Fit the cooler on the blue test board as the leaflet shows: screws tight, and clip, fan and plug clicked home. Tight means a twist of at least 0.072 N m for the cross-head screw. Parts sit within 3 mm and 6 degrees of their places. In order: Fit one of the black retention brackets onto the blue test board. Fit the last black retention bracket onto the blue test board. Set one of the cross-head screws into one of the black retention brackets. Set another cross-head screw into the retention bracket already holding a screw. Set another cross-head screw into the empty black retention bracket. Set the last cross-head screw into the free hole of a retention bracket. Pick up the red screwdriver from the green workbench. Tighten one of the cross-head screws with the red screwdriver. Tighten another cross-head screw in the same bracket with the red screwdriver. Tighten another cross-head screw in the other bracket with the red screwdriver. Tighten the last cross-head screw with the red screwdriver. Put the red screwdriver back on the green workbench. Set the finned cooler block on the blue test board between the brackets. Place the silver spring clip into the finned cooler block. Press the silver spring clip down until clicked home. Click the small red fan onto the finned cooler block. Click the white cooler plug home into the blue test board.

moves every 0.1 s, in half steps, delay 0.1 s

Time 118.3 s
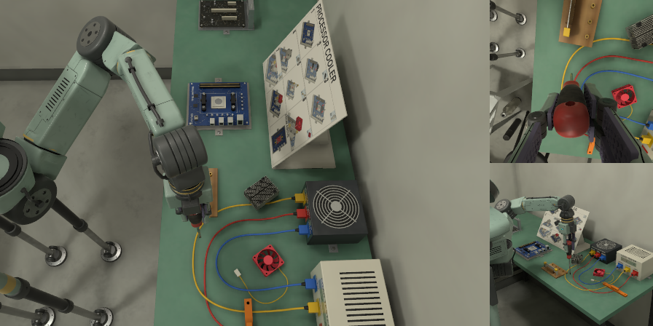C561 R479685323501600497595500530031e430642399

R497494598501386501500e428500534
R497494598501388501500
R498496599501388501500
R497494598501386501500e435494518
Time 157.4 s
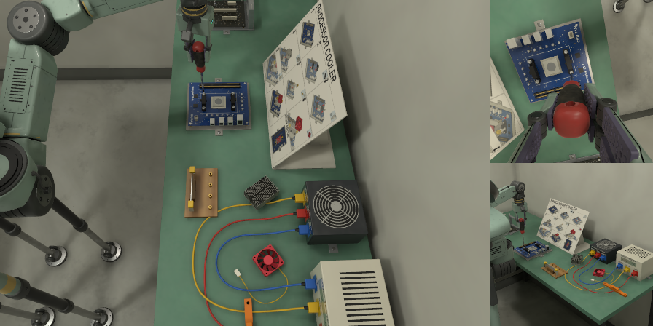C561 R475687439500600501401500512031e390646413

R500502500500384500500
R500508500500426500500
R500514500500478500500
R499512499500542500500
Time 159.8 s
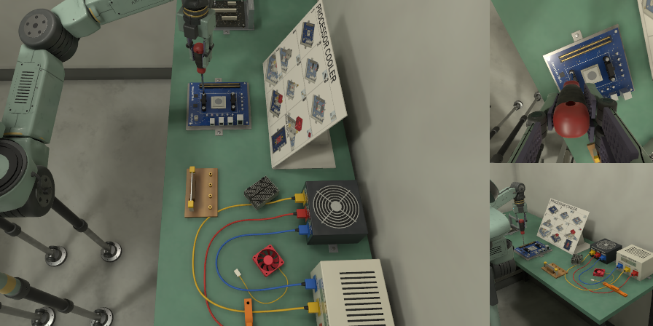C561 R475689439499600499590500457031e392653415

R500502500499614501500
R500496500499574501500
R500488500500524500500e503492497
R499486499500458500500e497480494
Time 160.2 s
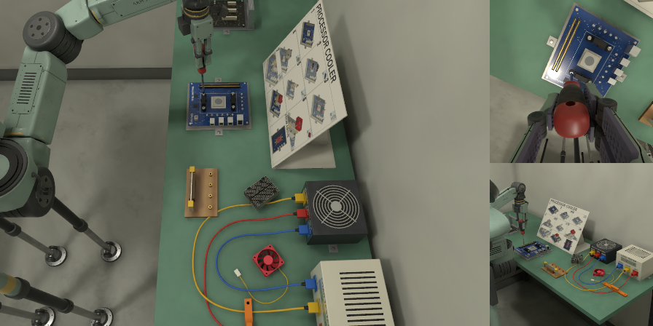C561 R475688440498600499546500411031e393655416

R499492501500408500500e499482496
R500498500500382500500e496486496
R501500501500378500500
R500498500500378500500e495482494
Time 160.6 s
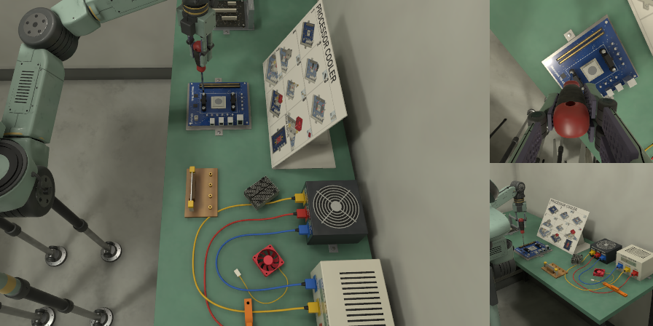C561 R475687440499600499590500457031e392652415

R500500500500380500500
R499500499501378501500e490478492
R499500499501378501500
R500498500500380500500
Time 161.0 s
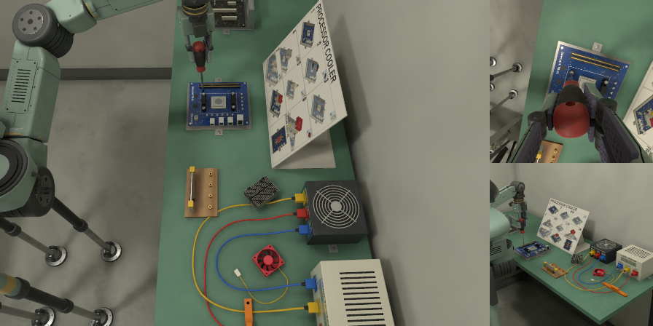C561 R474687439500600499591501541031e391648414

R500500500500380500500
R499500501500380500500
R500498500500378500500
R500498500500376500500
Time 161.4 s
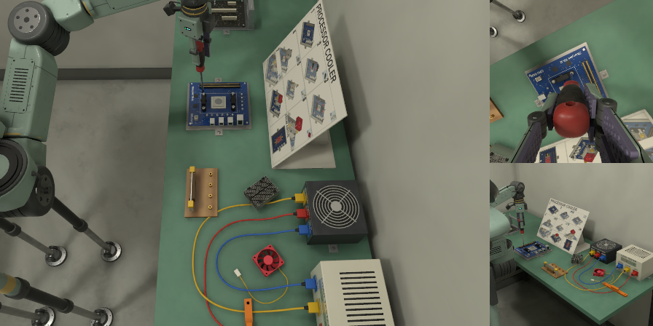C561 R474687440501600499528501596031e390646413

R501500499500380500500e499498499
R500500500500380500500e497508503
R500500500500378500500
R500500500500380500500e501504501
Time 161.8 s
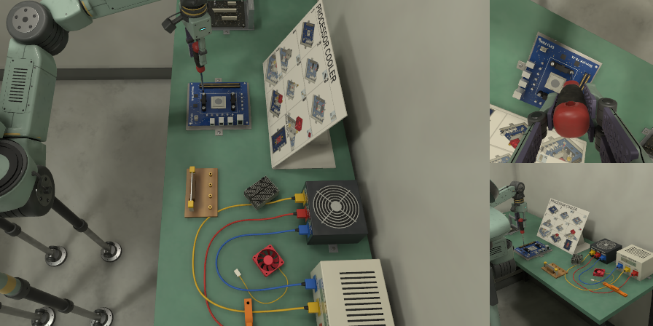C561 R474687439501600500444501583031e390646413

R500500500500378500500
R500500500500380500500
R500498500501378501500e503502500
R500500500500380500500
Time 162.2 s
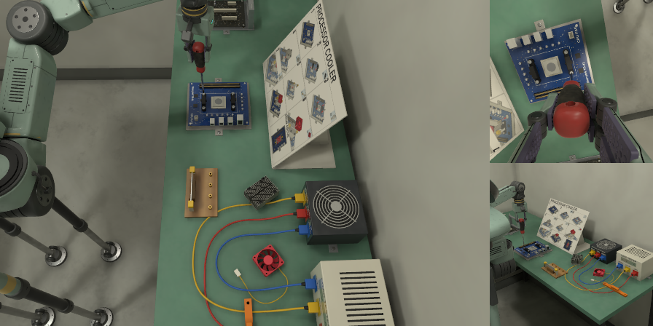C561 R474687440500600501401500512031e390645413

R500500500500384500500
R500500500500426500500
hold
hold
